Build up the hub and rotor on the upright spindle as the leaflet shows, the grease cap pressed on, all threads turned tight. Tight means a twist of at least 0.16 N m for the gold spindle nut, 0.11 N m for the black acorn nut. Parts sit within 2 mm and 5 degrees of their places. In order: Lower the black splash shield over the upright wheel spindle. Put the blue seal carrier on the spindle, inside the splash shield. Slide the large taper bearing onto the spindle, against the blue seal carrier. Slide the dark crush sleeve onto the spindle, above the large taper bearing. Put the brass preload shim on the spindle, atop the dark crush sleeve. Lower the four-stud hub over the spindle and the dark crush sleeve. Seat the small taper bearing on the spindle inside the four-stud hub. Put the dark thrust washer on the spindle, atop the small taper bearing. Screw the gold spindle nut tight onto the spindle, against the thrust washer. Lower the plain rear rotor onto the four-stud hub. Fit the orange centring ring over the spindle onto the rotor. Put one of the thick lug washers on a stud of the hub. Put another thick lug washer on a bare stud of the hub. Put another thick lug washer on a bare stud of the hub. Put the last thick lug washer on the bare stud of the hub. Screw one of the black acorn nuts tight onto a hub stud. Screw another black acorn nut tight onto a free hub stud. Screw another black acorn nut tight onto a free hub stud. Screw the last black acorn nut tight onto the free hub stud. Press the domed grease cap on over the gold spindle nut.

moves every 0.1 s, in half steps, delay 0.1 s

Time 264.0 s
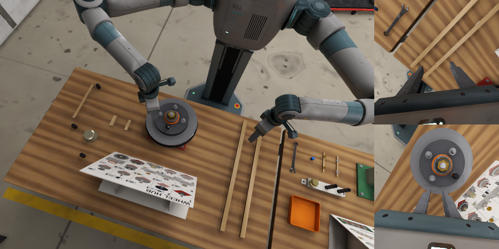C567 R470716354500600499532500405035e421639423 L591720330500600500419500441080e676651332

R386540587500420500500e456522622
R386542587500418500500
R386542587501418502500
R388542586501418502500
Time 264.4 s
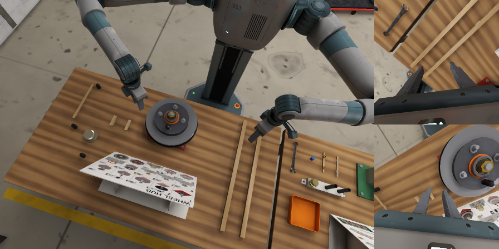C567 R452723368500600499569499428035e414643443 L591720330500600500419500441080e676651332

R388542584501418502500
R388542584500418500500
R386542585500418500500
R386540585501418502500
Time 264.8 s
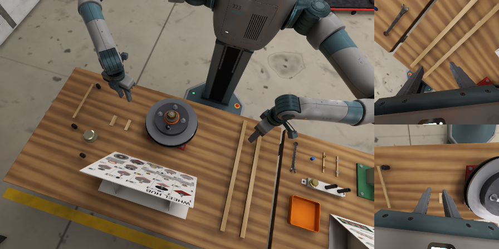C567 R435729381501600500593499464035e411647462 L591720330500600500419500441080e676651332

R388542586501418502500
R388540586501418502500
R388542586501418502500
R386540585501418502500
